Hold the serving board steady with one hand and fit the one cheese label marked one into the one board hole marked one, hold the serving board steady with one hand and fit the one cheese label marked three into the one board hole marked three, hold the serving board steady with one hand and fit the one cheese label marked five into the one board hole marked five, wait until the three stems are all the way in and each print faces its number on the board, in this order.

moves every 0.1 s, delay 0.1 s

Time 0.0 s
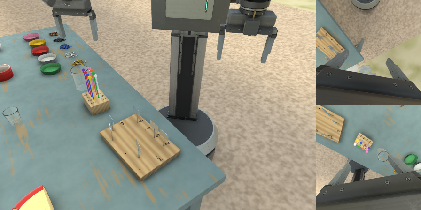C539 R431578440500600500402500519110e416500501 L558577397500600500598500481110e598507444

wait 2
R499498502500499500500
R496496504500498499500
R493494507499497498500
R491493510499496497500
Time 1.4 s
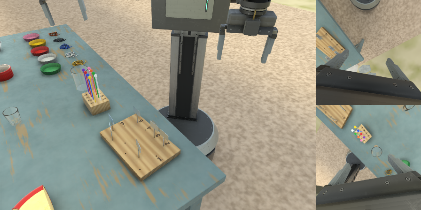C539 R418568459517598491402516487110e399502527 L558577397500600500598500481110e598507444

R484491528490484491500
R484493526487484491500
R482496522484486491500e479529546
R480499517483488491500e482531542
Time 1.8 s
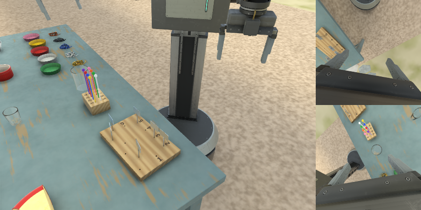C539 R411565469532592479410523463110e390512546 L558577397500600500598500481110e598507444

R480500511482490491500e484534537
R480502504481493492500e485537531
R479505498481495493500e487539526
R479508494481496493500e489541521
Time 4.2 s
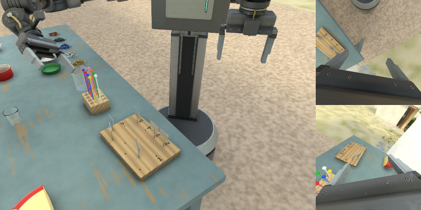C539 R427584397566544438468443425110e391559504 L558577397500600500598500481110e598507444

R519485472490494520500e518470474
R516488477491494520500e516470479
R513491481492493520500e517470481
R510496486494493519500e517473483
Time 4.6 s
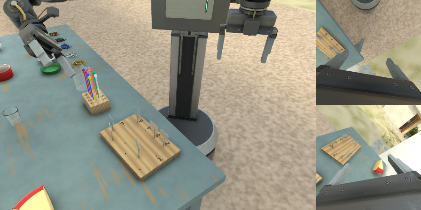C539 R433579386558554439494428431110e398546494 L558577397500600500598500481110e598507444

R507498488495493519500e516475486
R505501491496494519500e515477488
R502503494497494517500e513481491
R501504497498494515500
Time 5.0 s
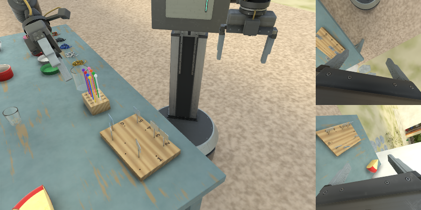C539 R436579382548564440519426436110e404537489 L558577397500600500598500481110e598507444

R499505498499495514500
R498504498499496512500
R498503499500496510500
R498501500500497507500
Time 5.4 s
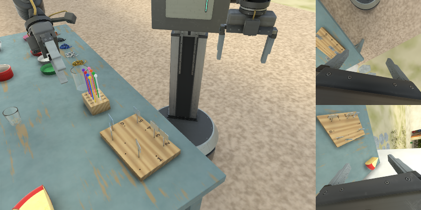C539 R435581382541571443536430439110e408533486 L558577397500600500598500481110e598507444

R498501500500498505500
R499501500500499503500e503493500
Re502495500
hold
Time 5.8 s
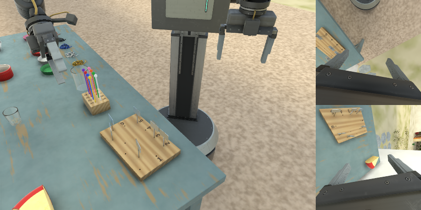C539 R434581381538573444541432439110e409530485 L558577397500600500598500481110e598507444

hold
hold
R501504500500500501494 L496502497498505499497e495497502
R502508501501500501487 L491505493497511499490e490494504
R503510501502500501500 L484508488494519498500e483492506
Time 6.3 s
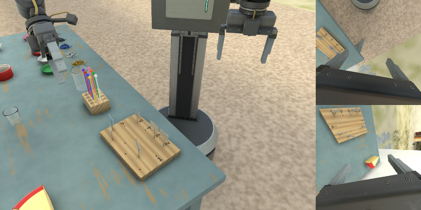C539 R435582381538574444541432439099e409531485 L557578396501600498597499476110e595506445

R502510501502500501488 L479510483492525497482e480496505
R504513501502500501500 L476512481491529496500e478502502
R505516501503501502486 L474513480491531496488
R506520501504501502500 L473514481491531496500e481510497
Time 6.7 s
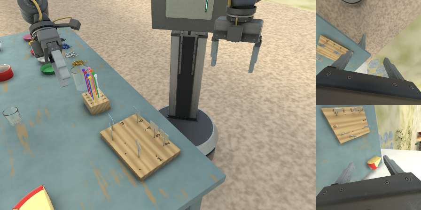C539 R436587382537576446542435437078e410532484 L548582389502599488583491445085e586506446

R507522502504500502484 L473514482491531495491e481512496
R506523502504500502500 L473513483491530494500e481515496
R506523503504500503482 L472513485491531492492e480516496
R506523503504500503500 L472514486491530492500e481516496
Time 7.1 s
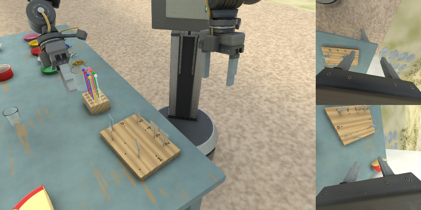C539 R438596382534580450543440433048e412535481 L537587382502597475550477417068e578512444

R508524504504500503481 L472514487491530491491e480515498
R508525504504500503500 L472515489491529490500e479517499
R507525505504500503488 L473514490491529489491e479517499
R507524505504500503500 L473515491492529488500e480519499
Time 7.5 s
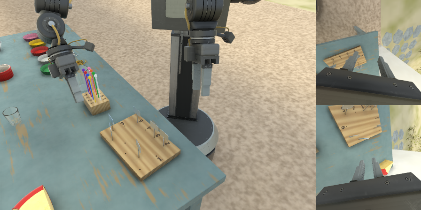C539 R441606384531584455546445430015e415538478 L525594377501593463508463408051e569519444

R507523506504500503494 L473515492492529487491e480521499
R507524506504500503500 L473516494492528486500e479522500
R507524506504500502495 L474517496493528485500e479521502
R507523506503500502500 L475517498493527484500e478519504
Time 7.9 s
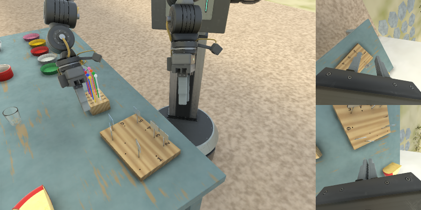C539 R444616386527587460548452427000e417542475 L514600374501588452464456418040e560527444

R506523507503500503500 L477518500493526483500e478520505
R506521507503500503500 L478518502494525482500e479524505
R506520506504500503500 L479519503495525481500e479526506
R506519506503499502500 L482519504496525480500e479527506
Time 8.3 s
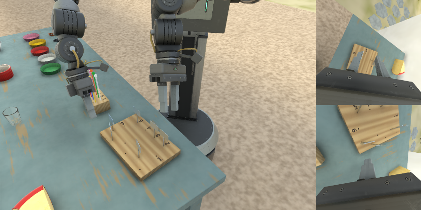C539 R447625389524590464549457425000e419545473 L505607375503583444427463442040e551537446

R506517506503499502500 L483520506496524479500e478526509
R504513505502500502500 L485520509497523478500e480527510
R503509504 L486519511498521479500e481529510
R502508504501500501500 L490515509499516484500e487529505
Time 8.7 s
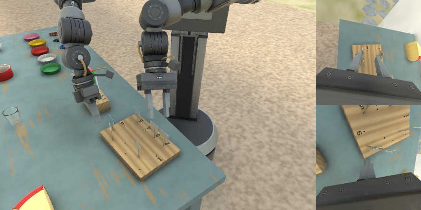C539 R449632391522592467551461423000e421547472 L498615377507578438405486472040e543548450

R502507503502500501500 L495511506499510489500e495524502
R502505501 L499506502499505494500e498514500
Le499505500
L500499500
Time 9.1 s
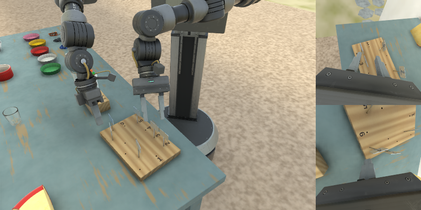C539 R449634391521593469551463423000e422548471 L496620379510577436401500484040e541555451

L500499501500500500500
hold
hold
L500500500
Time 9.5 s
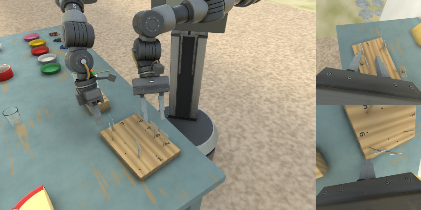C539 R449634392521593469551463423000e422548471 L496619380510577436401500485040e541554451

R503502497 L500504501
R508506490 L499513502e500511499
R509510487 L499521501e500518499
R507513490 L500525500e501521500
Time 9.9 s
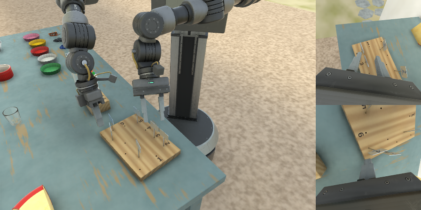C539 R451636389521593469551463423000e426550468 L496622380510577436401500485040e541558451

R503513496 L501522500
R501510499 L500516501
R500506501 L499509501500500500496
hold
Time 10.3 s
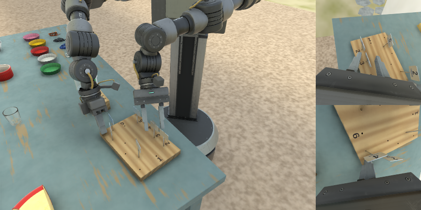C539 R452640387521593469551463423000e427553467 L496631380510577436401500484040e541563451

hold
hold
L501500499500500500496
hold
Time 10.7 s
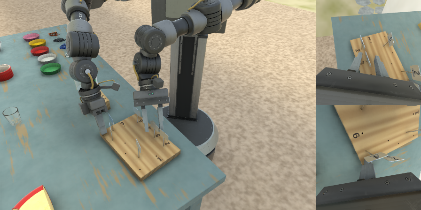C539 R452640387521593469551462423000e427553467 L496631380510577437401500484032e541564451

hold
hold
hold
L500501499500500500490
hold
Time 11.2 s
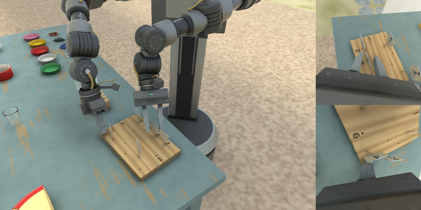C539 R452640387521593469551462423000e427553467 L496631380510577437401500484022e541564451

hold
hold
L500500500500500500491
hold
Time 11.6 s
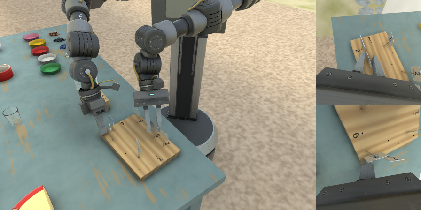C539 R452640387521593469551462423000e427553467 L496631380510577437401500484013e541564451

hold
hold
L500500499500500500487
hold
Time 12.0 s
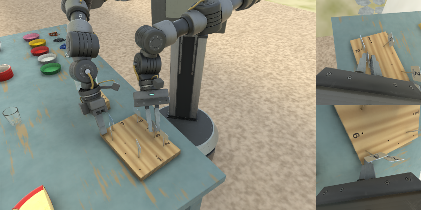C539 R452640387521593469551462423000e427553467 L496631380510577437401500484003e541564451

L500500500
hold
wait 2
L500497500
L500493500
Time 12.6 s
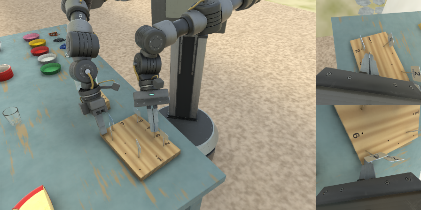C539 R452640387521593469551462423000e427553467 L496631380510577437401500484001e541564451

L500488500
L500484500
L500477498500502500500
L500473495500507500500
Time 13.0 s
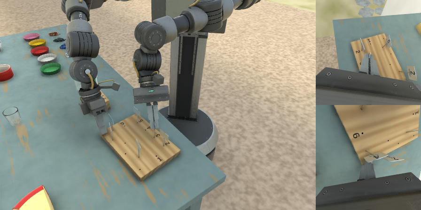C539 R452640387521593469551462423000e427553467 L496626380510577436401500485003e542559450

L500480488500516500500
L501491483500525500500
L501499480500529500500
L501501480501531500500
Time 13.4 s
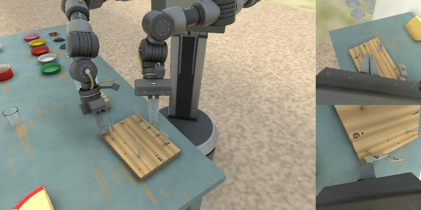C539 R452640387521593469551462423000e427553467 L496619375494576436400501510001e558554440

L499501481501532501500
L499500481500532501500
L500500481500531501500
L500501481500531501500
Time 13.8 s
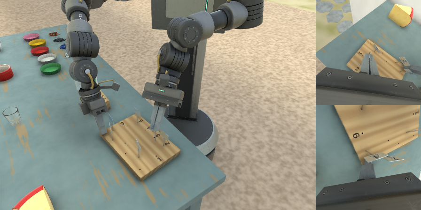C539 R452640387521593469551462423000e427553467 L495619367468577445414500551001e572554434

L500508484500526501500
L500516489500519500500
L499518494500510500500
L499515498
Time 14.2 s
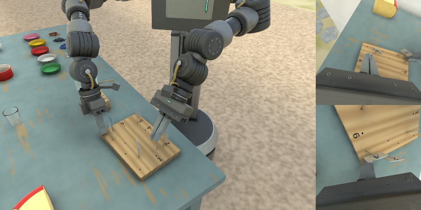C539 R452640387521593469551462423000e427553467 L496623362452577458434500575001e572558434

L500508499499501501500
L501504500
hold
hold
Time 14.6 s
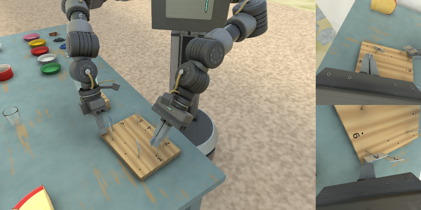C539 R452640387521593469551462423000e427553467 L496626361451576459436500577001e573560434

hold
L500501500
L500502499
L500503499
L499503499
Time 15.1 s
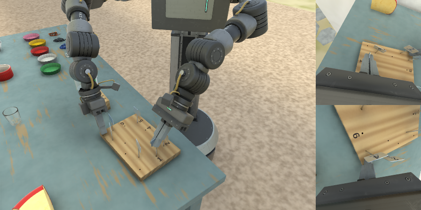C539 R452640387521593469551462423000e427553467 L495627361450576459436500577001e572560434

L500503499
L500503500
L501505500
L501507499
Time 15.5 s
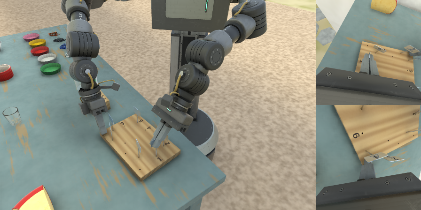C539 R452640387521593469551462423000e427553467 L495628361450576459436500577001e572561434

L500507499
L500506499
L500506499
L500505499
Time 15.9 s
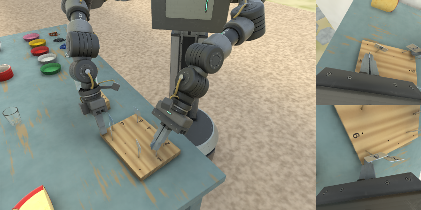C539 R452640387521593469551462423000e427553467 L495631361450576459436500577001e571563434

L500504499
hold
hold
L500501500500500500521
hold
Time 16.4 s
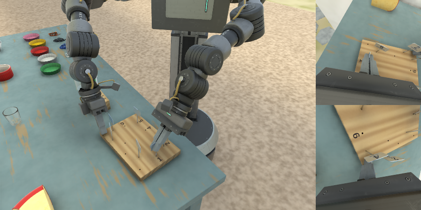C539 R452640387521593469551462423000e427553467 L495631361450576459436500577001e571563435

hold
L500500499
hold
hold
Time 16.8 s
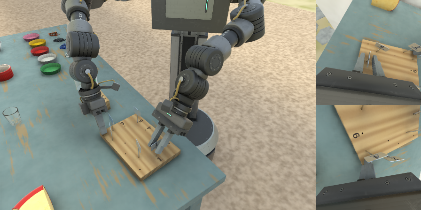C539 R452640387521593469551462423000e427553467 L496632361450576459436500577022e571564435

L500495500
L500486500
R500497501 L502476501
R500487501 L506470503499502500500
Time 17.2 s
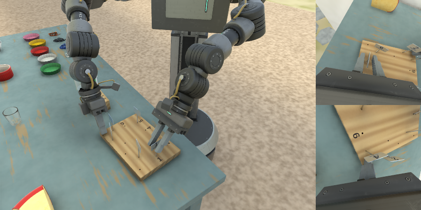C539 R452640387521593469551462423000e427553467 L495628361450576459436500577022e573560434

R500474500 L516473507498505503495
R501465500 L531484515496510506500
R501461500 L541498519495512507489
R503460500 L539509518496512507500
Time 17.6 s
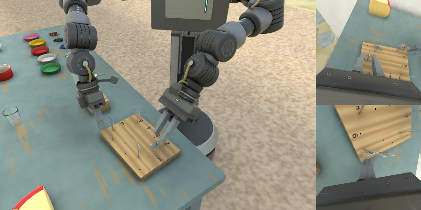C539 R452630387521593469551462423000e426545468 L504619365443572460443501582013e596556430

R507468501502506498510 L526520513497509506496
R512480504504516493508 L510531506
R519493506506524490512 L500536502500502501495
R522498506507528489500e500504499 L497535499
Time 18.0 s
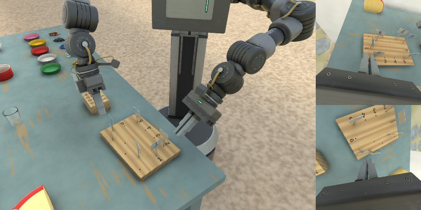C539 R456618388522592469537463415010e426541469 L513628369435567464451500587000e606564430

R524499506508528489512e502504498 L499527499
R525498507508528488500e500505499 L500519500
R525498507508529488506 L501513501
R524499507508529488500 L500508501
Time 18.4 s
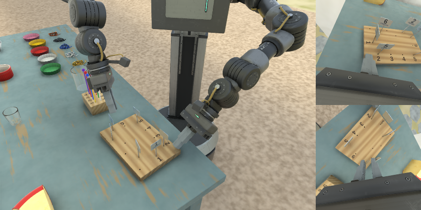C539 R466618391524592469495470405024e426544469 L512638369435567464452500588000e604570430

R522500508507528489500 L500506500
R520503511507528489500
R518504512507528489500
R517505513508529488500
